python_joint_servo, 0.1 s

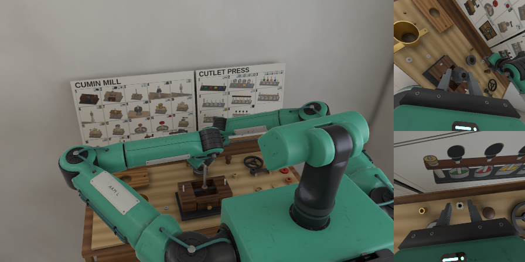R joints 98 11 -118 69 -97 55 65, 780 -41 70, 42 0 -91, 0 -100 0, 40. L joints 99 36 -87 129 -116 96 128, 531 111 243, 59 5 -80, 51 -80 32, 39. Torso joints 647. Camera -290 343 932, 80 -23 -55, -27 -96 0
right.servo_j([1.712, 0.187, -2.066, 1.209, -1.686, 0.958, 1.131])
right.gripper.move(0.040)
left.servo_j([1.722, 0.630, -1.524, 2.247, -2.029, 1.677, 2.236])
left.gripper.move(0.039)
torso.move(0.647)

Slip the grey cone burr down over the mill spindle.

left.servo_j([1.747, 0.487, -1.509, 2.196, -1.982, 1.764, 2.367])
left.gripper.move(0.000)
